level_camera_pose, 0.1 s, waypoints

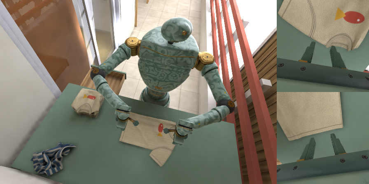R -47 910 368, 0 100 -1, -26 -1 -97, 42. L 277 911 287, 0 100 0, 26 0 97, 41. Base. Camera 1811, 4 82 57, 100 -5 0
R488728342500600499474499403042 L569728322500600500526500597041 B500500500

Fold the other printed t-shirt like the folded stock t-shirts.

R488744340499600498474497403042 L569744321500600499526501597041
